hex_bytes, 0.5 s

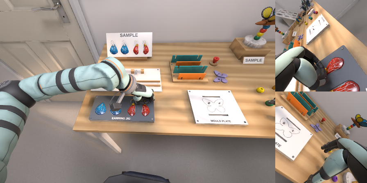R 410 334 138, 0 100 0, 15 0 99, 81, tips 13 -10 103, 18 89 104, 3 90 105. L 10 397 228, 0 100 0, -98 0 -19, 0, tips 15 -32 90, 16 -43 92, 5 -37 63. Base. Head 9 38. Camera 426, -4 81 59, 100 4 0

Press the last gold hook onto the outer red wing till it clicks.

7FF7FB7FE8008008000008008008008008008008008008007FC80287D800800800FFF81377C7BC81E8817AB8017FF7EC800800800800800
